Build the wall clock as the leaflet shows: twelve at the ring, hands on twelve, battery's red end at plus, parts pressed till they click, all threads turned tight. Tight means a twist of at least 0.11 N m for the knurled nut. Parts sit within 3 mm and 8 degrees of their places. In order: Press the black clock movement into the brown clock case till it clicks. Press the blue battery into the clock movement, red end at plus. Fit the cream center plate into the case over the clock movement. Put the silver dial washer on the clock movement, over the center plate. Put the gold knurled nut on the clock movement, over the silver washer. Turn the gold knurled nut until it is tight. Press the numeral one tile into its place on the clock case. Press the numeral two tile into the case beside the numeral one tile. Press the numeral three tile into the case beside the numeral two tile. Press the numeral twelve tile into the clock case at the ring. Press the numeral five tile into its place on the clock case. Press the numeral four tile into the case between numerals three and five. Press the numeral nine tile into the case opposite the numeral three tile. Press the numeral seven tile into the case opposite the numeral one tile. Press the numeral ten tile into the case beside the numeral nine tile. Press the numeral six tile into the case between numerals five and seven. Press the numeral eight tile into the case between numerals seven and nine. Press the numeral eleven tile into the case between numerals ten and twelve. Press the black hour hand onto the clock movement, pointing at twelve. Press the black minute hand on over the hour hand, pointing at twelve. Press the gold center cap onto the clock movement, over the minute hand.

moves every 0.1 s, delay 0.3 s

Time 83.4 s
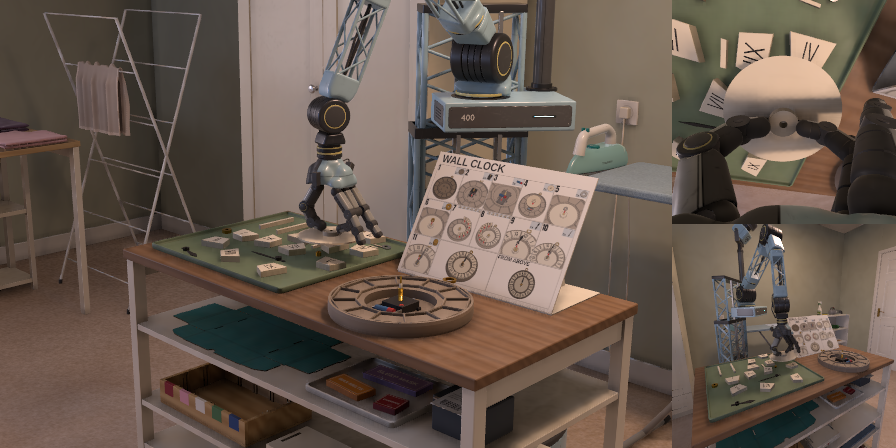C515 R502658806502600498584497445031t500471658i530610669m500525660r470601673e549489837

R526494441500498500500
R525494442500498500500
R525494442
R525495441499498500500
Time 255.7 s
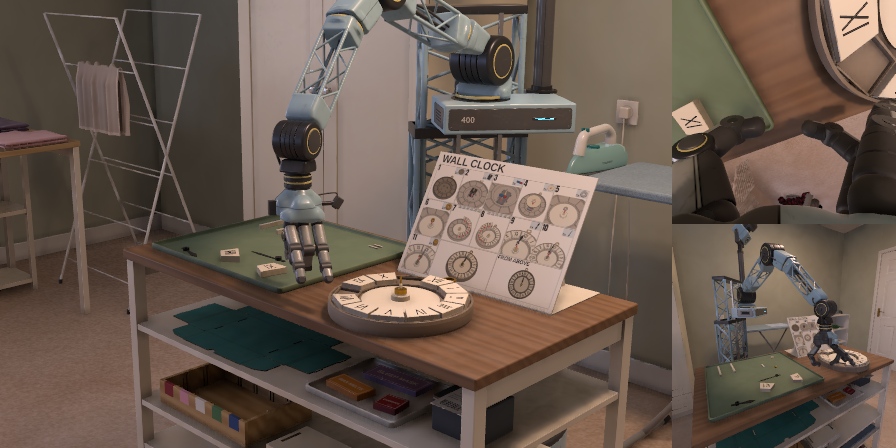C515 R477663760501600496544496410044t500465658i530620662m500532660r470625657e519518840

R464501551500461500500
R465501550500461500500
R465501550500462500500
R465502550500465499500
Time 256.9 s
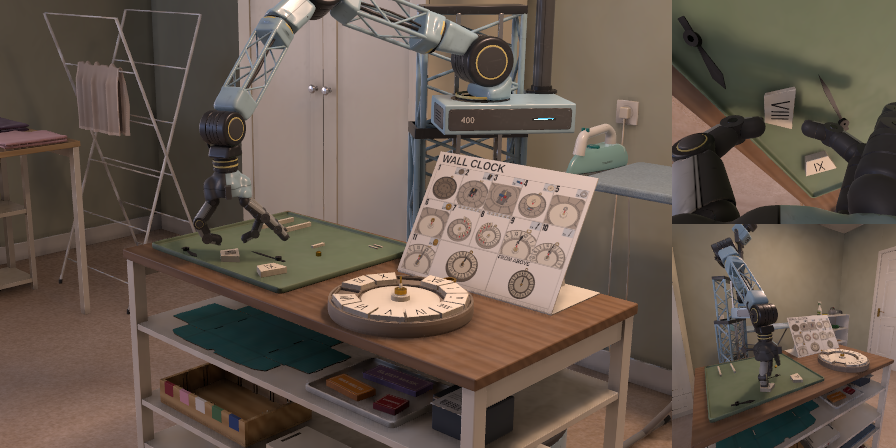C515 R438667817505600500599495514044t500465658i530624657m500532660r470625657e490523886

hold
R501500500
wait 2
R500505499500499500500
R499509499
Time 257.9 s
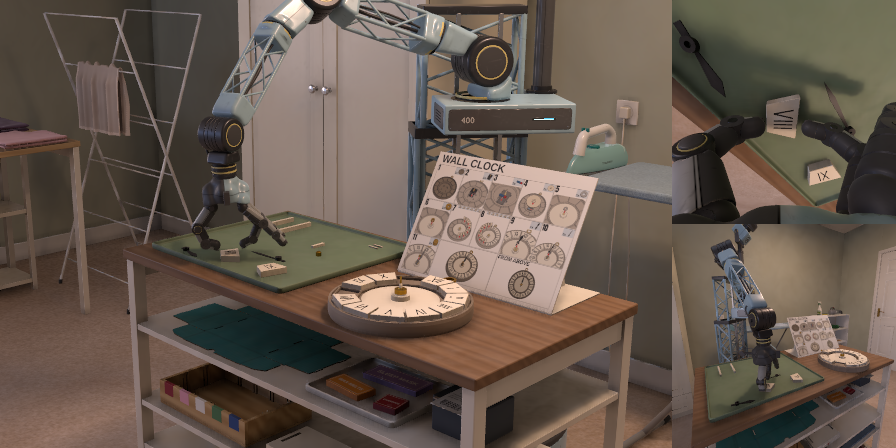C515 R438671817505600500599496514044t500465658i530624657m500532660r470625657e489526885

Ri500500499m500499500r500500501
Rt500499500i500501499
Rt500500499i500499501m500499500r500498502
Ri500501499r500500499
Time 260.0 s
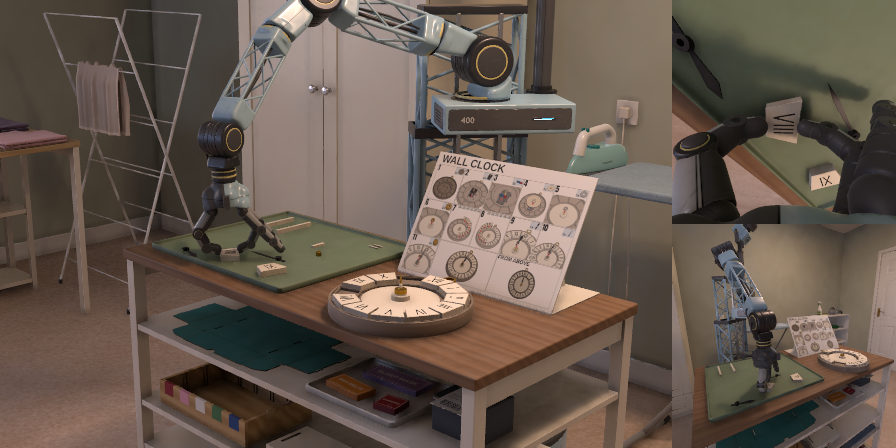C515 R438673816504600500599496514036t500468658i530616664m500527660r470620662e489527885

R508481491500504500500i500494504r500496503
R516481481500516500500i500493504r500495504
R523485473501528500500
R526491469501535500500i500496502r500497502
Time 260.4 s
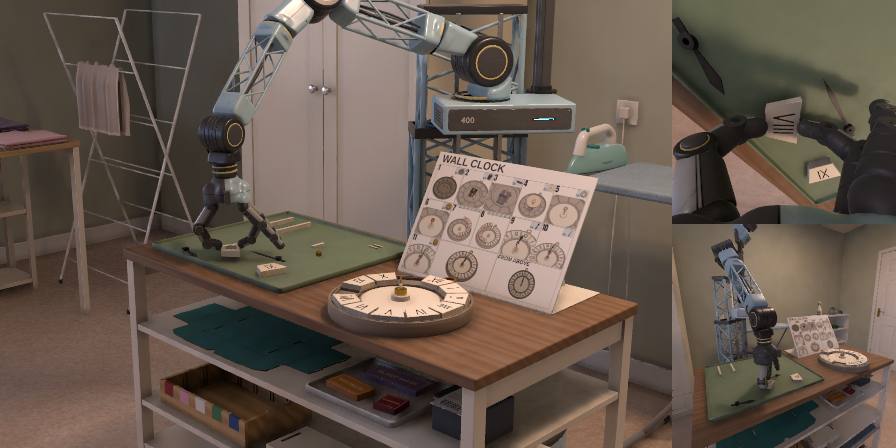C515 R439668815504600500599496511036t500468658i530612667m500526660r470616664e490523884

R525495471500538500500r500500499
R523497473500540501500
R524498473500540500500i500499501r500498501
R525499471500540500500r500494504
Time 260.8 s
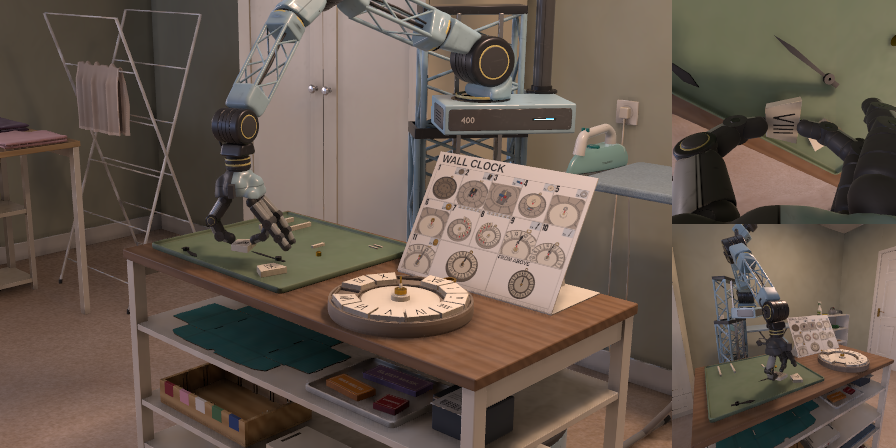C515 R450663802504600498593496463036t500468658i530606670m500526660r470611668e498516872

R523498472501540500500
R524498472501540500500
R524498472500539501500
R524498472500539501500
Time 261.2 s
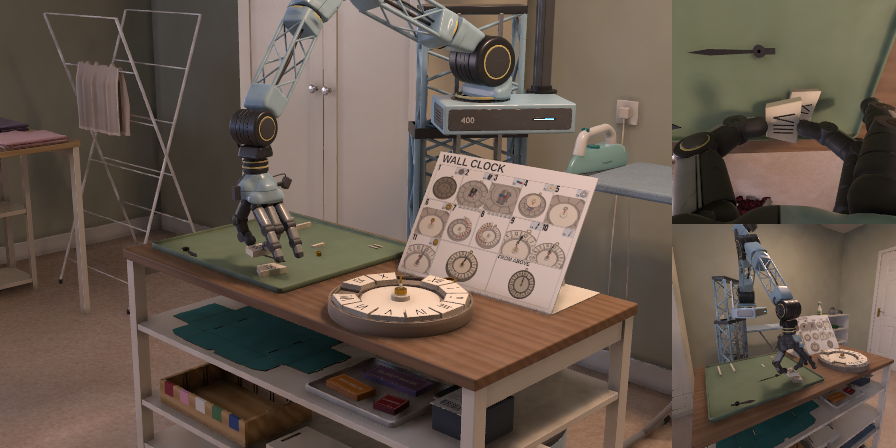C515 R460663790502600496554496416036t500468658i530605671m500526660r470608670e509512857

R524498472500539500500
R524499472500540500500
R524498472500540501500
R524498472500540501500
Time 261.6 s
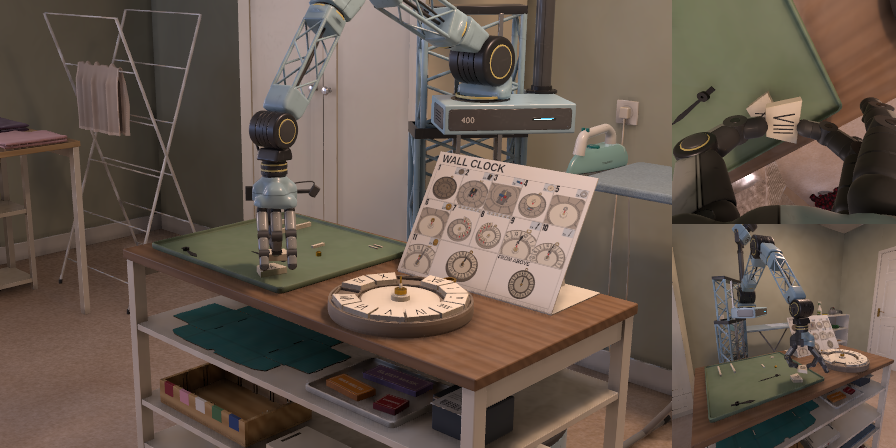C515 R470662778500600496496496400036t500468658i530605671m500526660r470606671e522510843

R524498472500539501500
R523499472500539500500
R524498472500540500500
R524498471500540501500
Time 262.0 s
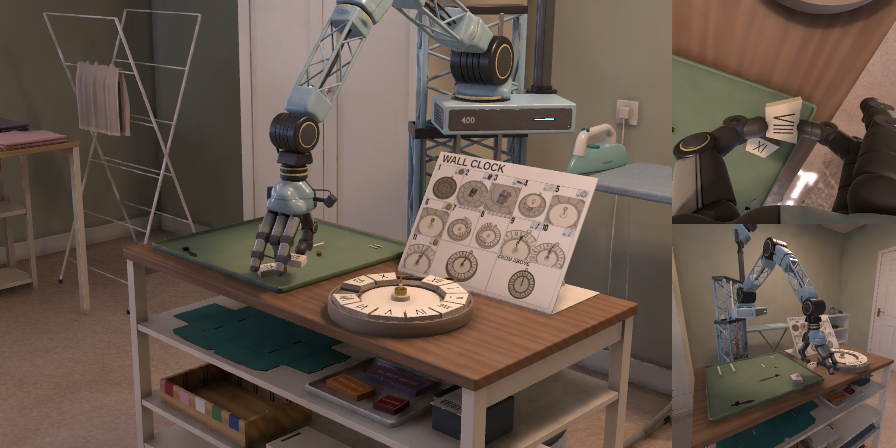C515 R480662765497600497439496421036t500468658i530605671m500526660r470606671e537511829

R525499472501540501500
R524499471500540500500e531514478
R524499471500538500500e529515481
R527500468500533501500e530518480
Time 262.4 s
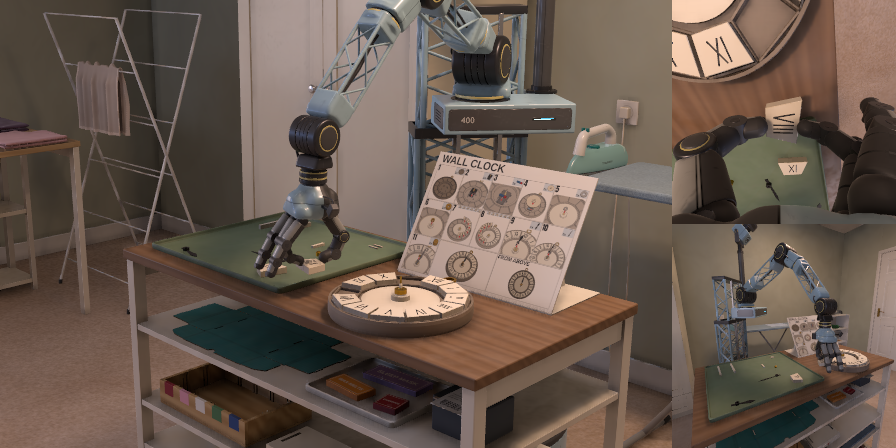C515 R491661753496600500405496470036t500468658i530605671m500526660r470606671e553516817

R530502464500526501500
R525504471500515500500
R516506482500505500500
R507505491
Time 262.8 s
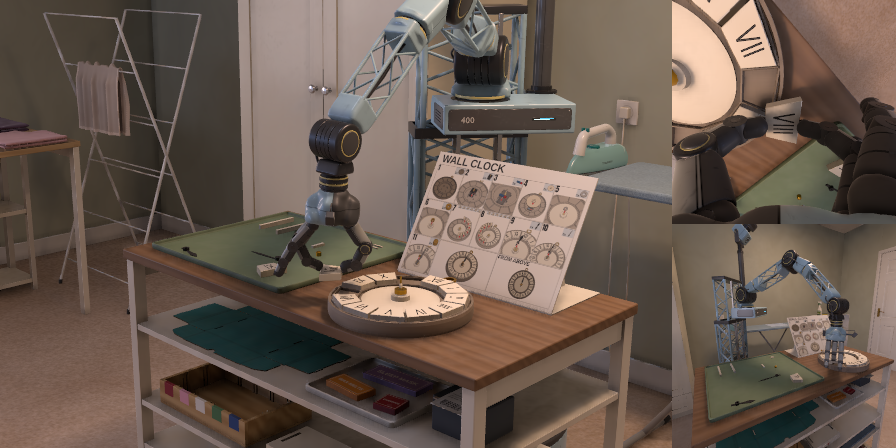C515 R502661739496600502402496520036t500468658i530605671m500526660r470606671e565524809

R503504496
hold
R500501501499500500500
hold
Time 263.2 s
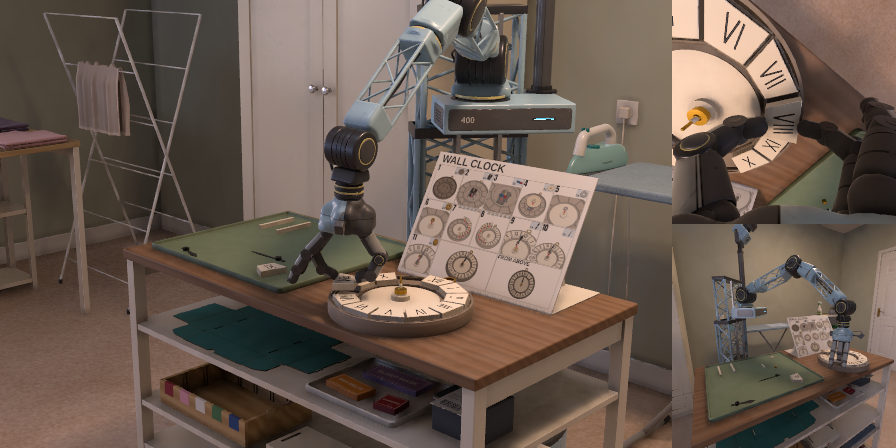C515 R507664734496600502403496525036t500468658i530605671m500526660r470606671e568528806

hold
hold
R500503500
R501507501500501500500i500502499m500496499r500500499
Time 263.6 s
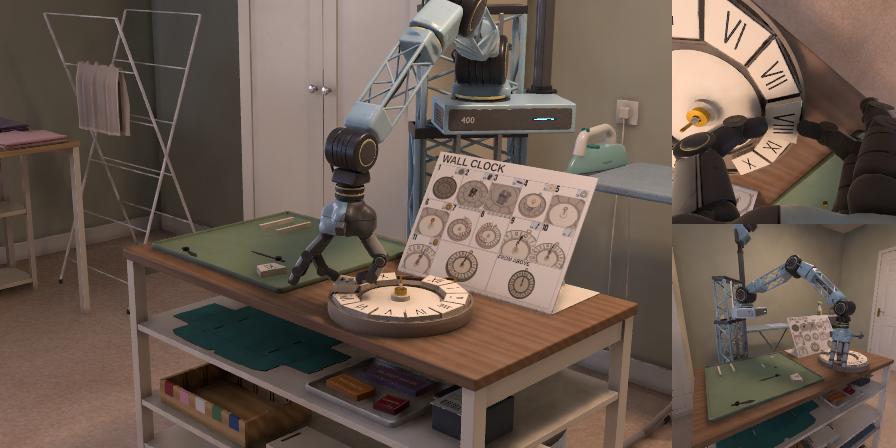C515 R507664734496600501403496525036t500468658i530605671m500526660r470606671e568528806

R501509501i500503498r500502499
R500508501i500504498r500504498
R500507500t500502499i500504497r500505497
R500508500i500504497
R500509500i500503498r500503498
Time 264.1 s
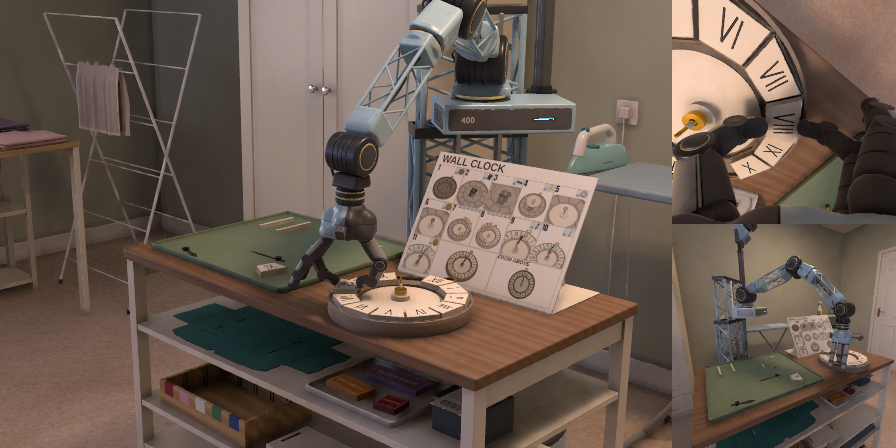C515 R507667734496600502403496526035t500468658i530607670m500526660r470607670e568530806

R500511501i500503498m500496499r500503498
R500513501i500503498
R501514501
R501513501m500496501r500501499
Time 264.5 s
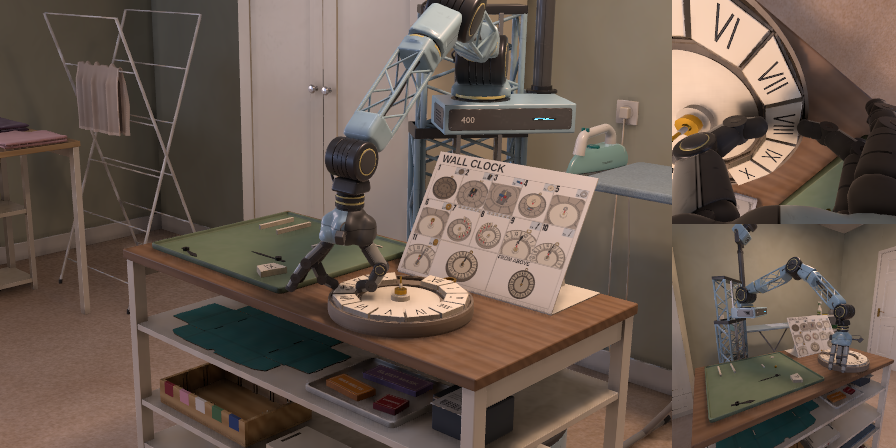C515 R507669734496600501403496526036t500468657i530612667m500527660r470612667e567531805

Rm500496501
Ri500501500r500501499
Rr500501499
Rt500502501m500497501
R500506500t500501500i500499500m500499500
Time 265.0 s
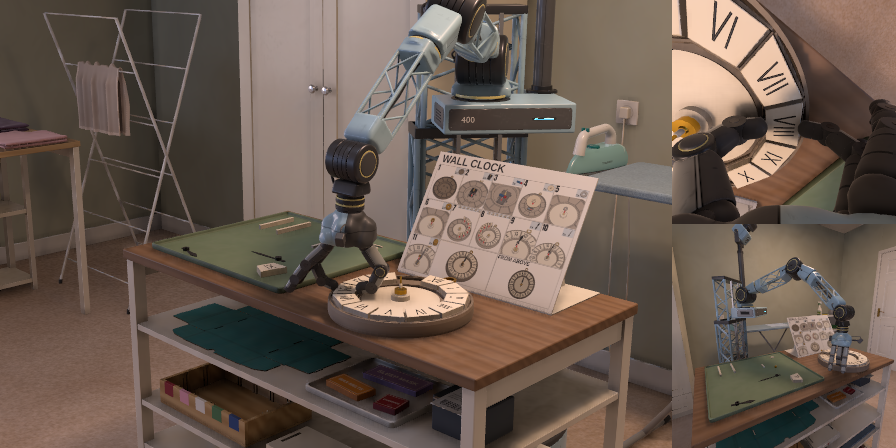C515 R507670734496600501403496526037t500467656i530614665m500527658r470613666e567532805

R500500500t500499500m500500501r500499501
R500496501
R500493501t500498500m500501500
R500490500i500502499m500503500r500502499
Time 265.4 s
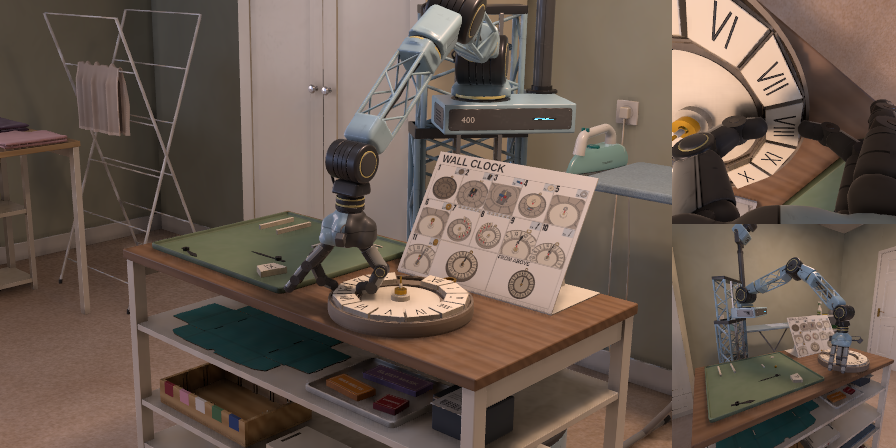C515 R507670734496600501403496526037t500467656i530614666m500528658r470614665e567531805

R499488501t500500501i500506496m500503501r500507495
R495488507t500499501i500508494m500504501r500508493
R489489514500502500500i500507494m500503501r500507494
R479493526500509500500t500499501i500505495r500505495
